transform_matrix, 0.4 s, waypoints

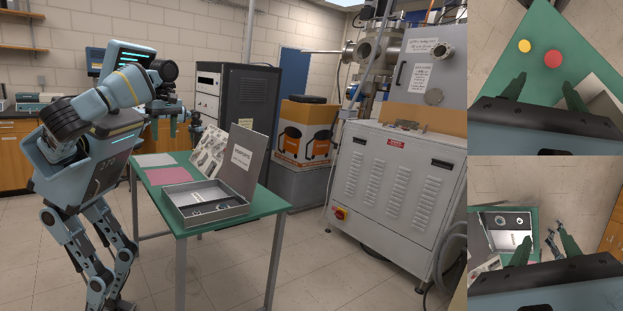R 467 -234 405, 1 0 -100, -56 -83 -1, 56. L 235 807 105, 5 13 -99, 92 -38 0, 72. Base. Camera 847 -1036 625, -16 94 -30, 98 19 8
right matrix: 0.828 -0.560 0.006 0.467 -0.560 -0.828 0.003 -0.234 0.003 -0.005 -1.000 0.405; gripper: 0.056
left matrix: 0.380 0.924 0.051 0.235 0.914 -0.383 0.130 0.807 0.139 -0.003 -0.990 0.105; gripper: 0.072
base: 0.000 0.000 0.000

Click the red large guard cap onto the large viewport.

right matrix: 0.828 -0.561 0.004 0.467 -0.561 -0.828 0.003 -0.234 0.002 -0.004 -1.000 0.404
left matrix: 0.323 0.945 0.045 0.258 0.932 -0.326 0.158 0.820 0.164 -0.009 -0.986 0.103
